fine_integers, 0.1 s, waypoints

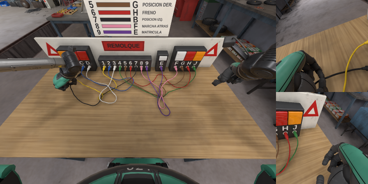R 437 -349 137, 20 17 -97, 64 -77 0, 13, tips 17 27 106, 18 66 108, 6 43 74, -10 40 66, -22 39 59. L 499 377 39, 25 7 -97, 20 -98 -1, 0, tips 18 -39 107, 19 -51 109, 7 -45 63, -10 -42 57, -22 -42 51. Base. Head 0 46. Camera 128 0 454, 61 0 -79, 0 -100 0
43654,-34889,13696,-28469,-10343,-3732,1254,1718,2741,10616,1772,6642,10759,624,4347,7440,-978,4025,6594,-2156,3939,5932,49854,37750,3898,-30604,-3079,-3937,0,1783,-3870,10688,1904,-5119,10871,664,-4463,6288,-966,-4161,5669,-2184,-4157,5111,0,0,0,1,7986

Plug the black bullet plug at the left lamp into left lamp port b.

43599,-34872,13730,-28497,-10345,-3746,1236,1640,2729,10598,1772,6639,10753,624,4345,7418,-986,3935,6440,-2115,3916,5935,42169,38034,4030,-30615,-3044,-3933,47,1983,-5571,9534,2305,-3466,9568,658,-4368,6403,-1020,-4217,5617,-2119,-4071,5182,53,9,4,59,7920
